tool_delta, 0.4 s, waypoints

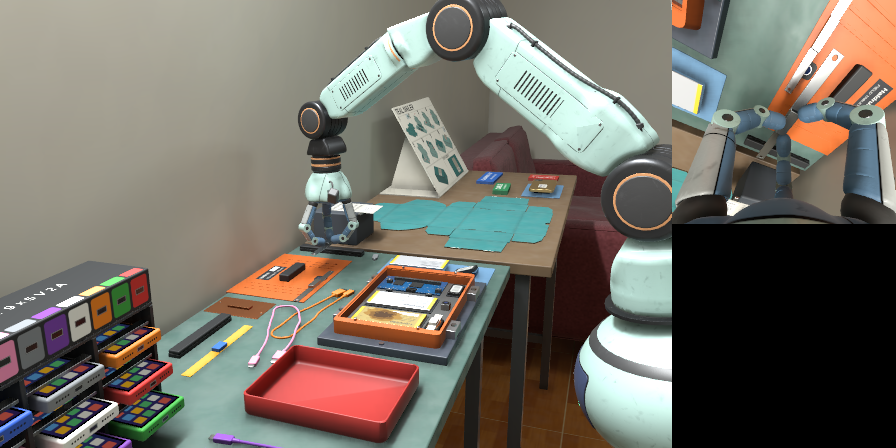R -18 385 1255, 4 100 -3, -92 5 38, 23, tips 0 -7 132, 22 13 132, -22 13 132. Base. Camera 445, -1 26 96, 100 3 0

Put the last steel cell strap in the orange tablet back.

R487513553499499499485t500509493i487493492m513493493
